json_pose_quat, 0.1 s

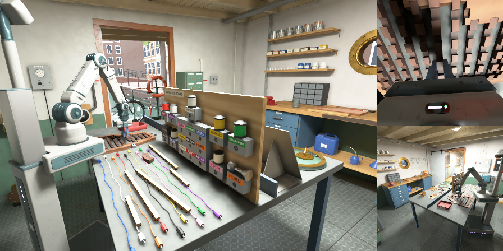R 474 59 908, -1 0 -100, 89 -46 -1, 15. Base. Camera -473 -1106 1348, 82 51 -25, 53 -85 -2
{"arm": {"position": [0.474, 0.059, 0.908], "rotation": [0.002, -0.854, -0.520, 0.003], "gripper": 0.015}, "base": [0.000, 0.000, 0.000]}

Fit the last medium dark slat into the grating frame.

{"arm": {"position": [0.474, 0.059, 0.903], "rotation": [0.002, -0.854, -0.520, 0.002], "gripper": 0.000}}
